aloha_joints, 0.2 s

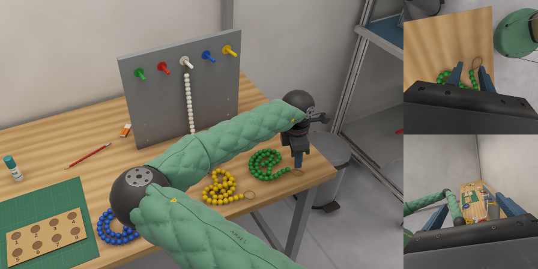R joints 38 53 19 117 -65 75 -15, 603 -443 529, 48 87 -7, 88 -48 3, 110. L joints 90 10 -97 108 -88 78 -37, 564 -224 46, -9 -9 -99, -72 70 0, 36. Torso joints 593. Camera 236 500 859, 52 -51 -68, -72 -69 -3
[1.563, 0.169, -1.684, 1.882, -1.542, 1.358, -0.640, 0.33, 0.670, 0.919, 0.330, 2.041, -1.139, 1.303, -0.263, 1.00, 0.593]

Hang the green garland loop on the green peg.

[1.518, 0.237, -1.632, 1.872, -1.474, 1.316, -0.732, 0.32, 0.670, 0.919, 0.331, 2.040, -1.139, 1.303, -0.264, 1.00, 0.593]
